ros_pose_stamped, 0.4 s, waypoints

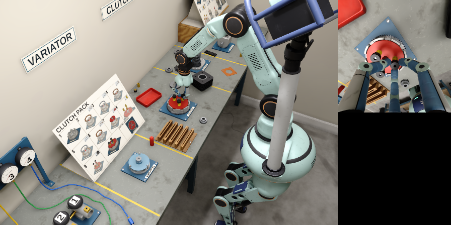R 438 -64 86, 1 -1 -100, -92 -39 -1, 19, tips 0 -18 147, 16 10 147, -15 8 147. Base. Camera -38 999 1111, 33 -63 -71, -88 -47 0
pose: {position: {x: 0.4384, y: -0.0643, z: 0.0856}, orientation: {x: 0.833, y: -0.553, z: 0.006, w: 0.001}}
gripper: {position: 0.0190}
thumb: {thumb_x: 0.0000, thumb_y: -0.0176, thumb_z: 0.1468}
index: {index_x: 0.0155, index_y: 0.0097, index_z: 0.1473}
middle: {middle_x: -0.0145, middle_y: 0.0082, middle_z: 0.1469}
base: {forward: 0.0000, left: 0.0000, turn_left: 0.000}

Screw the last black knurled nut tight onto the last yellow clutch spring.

pose: {position: {x: 0.4393, y: -0.0638, z: 0.0863}, orientation: {x: 0.995, y: -0.097, z: 0.005, w: 0.007}}
gripper: {position: 0.0254}
thumb: {thumb_x: 0.0000, thumb_y: -0.0205, thumb_z: 0.1468}
index: {index_x: 0.0182, index_y: 0.0100, index_z: 0.1470}
middle: {middle_x: -0.0161, middle_y: 0.0097, middle_z: 0.1467}
base: {forward: 0.0000, left: -0.0002, turn_left: 0.000}
